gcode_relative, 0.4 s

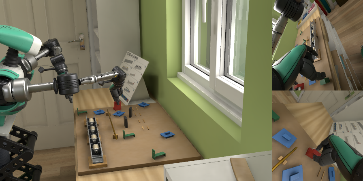R 643 71 67, 16 3 -99, -23 97 0, 3, tips 15 34 124, 16 59 126, 6 44 70, -10 40 62, -21 39 56. L 377 -5 139, 14 3 -99, -27 96 -1, 43, tips 15 -7 124, 14 -86 125, 6 -44 74, -10 -40 66, -22 -39 59. Base. Camera 435 -1712 686, 17 94 -30, 98 -19 -4

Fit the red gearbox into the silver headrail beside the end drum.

T1 G91 G1 X0.4 Y0.0 Z20.3 A0.0 B0.0 C0.0 S0.0
T1 M100 (middle) 0.1 0.2 -3.4
T1 M100 (ring) 0.1 0.8 -3.0
T1 M100 (little) -0.8 1.5 -2.8
